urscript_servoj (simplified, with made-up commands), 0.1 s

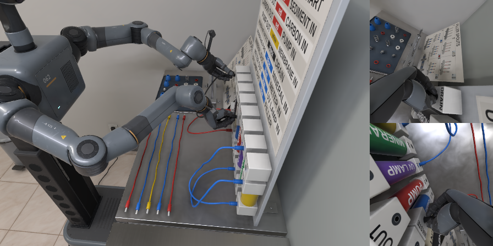R joints 63 32 -58 83 50 -58 -147, 753 19 215, 83 51 -21, -20 -8 -98, 3, tips 13 38 123, 24 57 125, 6 59 126, -13 52 121. L joints 67 58 -65 95 42 -78 -166, 754 241 278, 89 -19 -42, 14 -74 65, 2, tips 13 -39 123, 24 -55 125, 6 -60 126, -13 -48 119. Torso joints 767. Base. Camera 663 -668 791, -10 74 -67, 99 10 -3
right: servoj([1.0977, 0.5531, -1.0109, 1.4569, 0.8686, -1.0057, -2.5697])
right: rq_move(246)
right: set_thumb([0.013, 0.038, 0.123])
right: set_index([0.024, 0.057, 0.125])
right: set_middle([0.006, 0.059, 0.126])
right: set_ring([-0.013, 0.052, 0.121])
left: servoj([1.1687, 1.0109, -1.1347, 1.6630, 0.7273, -1.3614, -2.8987])
left: rq_move(249)
left: set_thumb([0.013, -0.039, 0.123])
left: set_index([0.024, -0.055, 0.125])
left: set_middle([0.006, -0.060, 0.126])
left: set_ring([-0.013, -0.048, 0.119])
set_torso([0.767])
set_base([0.000, 0.000, 0.0000])

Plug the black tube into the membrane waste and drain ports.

right: servoj([1.1012, 0.5470, -1.0135, 1.4454, 0.8749, -1.0027, -2.5774])
right: rq_move(206)
right: set_thumb([0.016, 0.028, 0.123])
right: set_index([0.025, 0.067, 0.125])
right: set_middle([0.006, 0.067, 0.126])
right: set_ring([-0.014, 0.067, 0.122])
left: servoj([1.1692, 1.0116, -1.1337, 1.6614, 0.7310, -1.3599, -2.9024])
left: rq_move(206)
left: set_thumb([0.017, -0.027, 0.123])
left: set_index([0.025, -0.065, 0.124])
left: set_middle([0.006, -0.068, 0.125])
left: set_ring([-0.014, -0.066, 0.121])
set_base([0.000, 0.000, -0.0002])
